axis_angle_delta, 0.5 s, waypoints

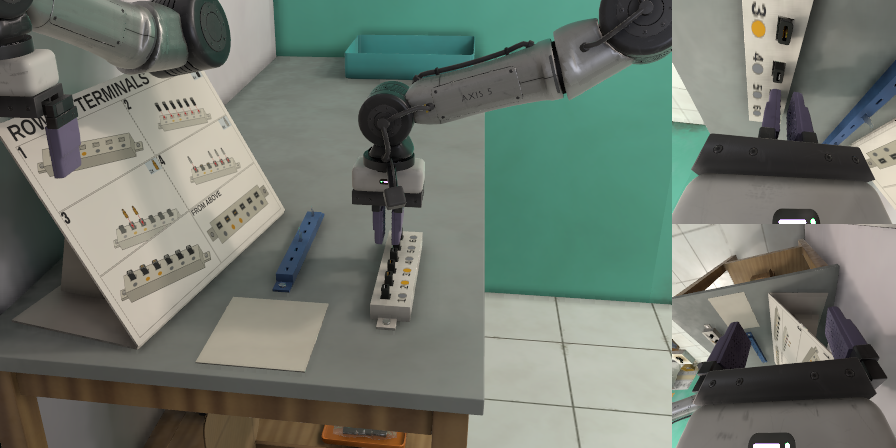R 507 -245 265, 0 0 -100, 0 -100 0, 94. L 179 88 48, 0 0 -100, 0 -100 0, 12. Camera 1155 193 519, -89 -16 -42, -17 99 -2

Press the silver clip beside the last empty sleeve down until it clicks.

right position: 0.0 0.0 0.0
left position: -0.3 0.0 1.0; rotation: -0.67 0.72 0.18 0.3
